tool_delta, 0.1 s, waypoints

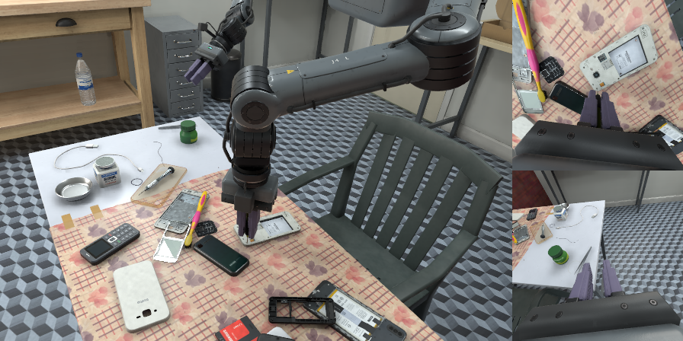R -176 459 1180, -58 58 -58, -71 0 71, 22. L 12 529 576, 0 100 0, 96 0 -27, 10. Base. Camera 579, 3 56 83, 100 -5 0

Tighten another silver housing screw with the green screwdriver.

R500500500500500500500 L500500500500500500490 B500500500
